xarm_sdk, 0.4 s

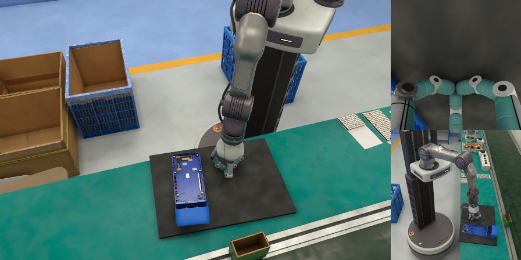R 471 78 757, 16 3 -99, -1 100 3, 3, tips 0 -9 110, 7 4 110, -7 4 111. Camera 930 231 1486, -57 -32 -76, -49 87 0
arm.set_servo_cartesian([470.8, 77.5, 757.1, 178.5, 9.1, -179.6])
arm.set_gripper_position(23)
arm.move_thumb(0.0, -8.7, 110.1)
arm.move_index(6.9, 4.0, 109.8)
arm.move_middle(-7.1, 4.1, 110.7)

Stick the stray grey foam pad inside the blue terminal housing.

arm.set_servo_cartesian([471.3, 78.4, 758.5, 178.4, 9.0, -179.5])
arm.set_gripper_position(0)
arm.move_thumb(0.0, -5.5, 107.6)
arm.move_index(1.0, 0.0, 105.7)
arm.move_middle(-1.1, 0.1, 105.8)
